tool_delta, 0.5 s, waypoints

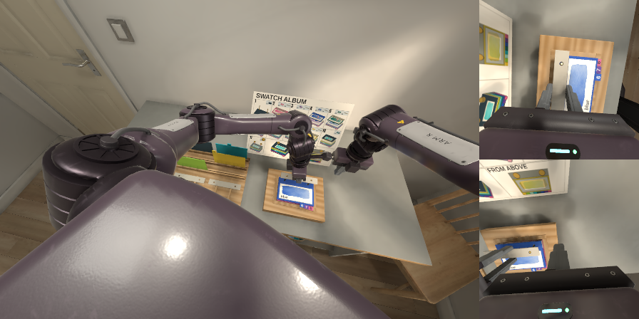R 382 600 314, 1 100 0, 98 0 -21, 0. L 243 648 314, 25 97 -6, -21 0 -98, 26. Base. Head 39 58. Camera 754, 0 85 53, 100 0 0

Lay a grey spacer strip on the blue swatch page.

R500500500 L499501505500500500474 B500500500
